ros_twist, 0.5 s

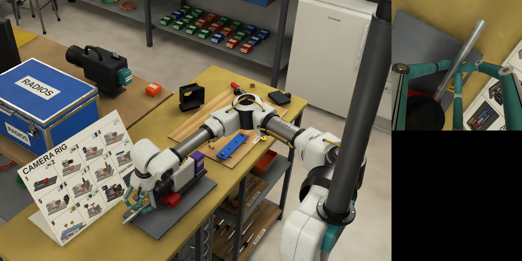R 613 9 50, 18 0 -98, 98 -8 18, 11, tips 0 -16 199, 7 7 197, -6 7 197. Base. Camera -165 778 1300, 44 -63 -64, -81 -58 1

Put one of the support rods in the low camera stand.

twist: {linear: {x: 0.000, y: -0.006, z: 0.002}, angular: {x: 0.00, y: 0.00, z: 0.00}}
gripper: {position: 0.000}
thumb: {thumb_x: 0.000, thumb_y: 0.000, thumb_z: 0.000}
index: {index_x: 0.002, index_y: 0.000, index_z: 0.001}
middle: {middle_x: -0.002, middle_y: -0.003, middle_z: 0.000}
cmd_vel: {linear: {x: 0.000, y: 0.000}, angular: {z: 0.000}}
